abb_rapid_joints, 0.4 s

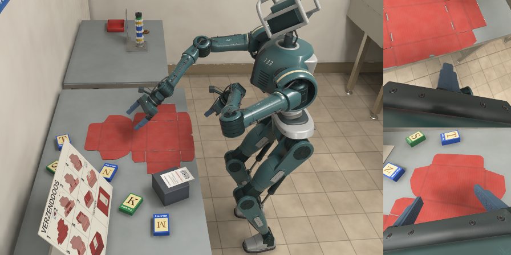R joints 87 5 -113 58 49 -37 66, 701 7 893, 74 19 -65, 29 -95 6, 110. L joints 82 28 -104 137 34 -78 86, 354 9 912, 53 -31 -79, -51 -86 0, 0. Torso joints 387. Base. Camera 651 1480 1985, -12 -78 -61, -99 12 4
T_ROB_R: MoveAbsJ [86.7,5.3,-113.4,58.3,49.4,-36.8,66.3], vmax, fine, tool0;
T_ROB_R: g_MoveTo 110.0;
T_ROB_L: MoveAbsJ [81.6,28.5,-103.9,136.7,33.7,-78.3,85.9], vmax, fine, tool0;
T_ROB_L: g_MoveTo 0.0;
Set_torso [387.5];
Set_base [0.0,0.0,0.0];

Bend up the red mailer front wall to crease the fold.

T_ROB_R: MoveAbsJ [88.1,-0.2,-118.8,53.5,58.3,-46.7,78.7], vmax, fine, tool0;
T_ROB_L: MoveAbsJ [81.3,28.5,-104.1,136.5,33.2,-78.3,86.0], vmax, fine, tool0;
Set_torso [390.1];
Set_base [-0.1,0.2,0.0];
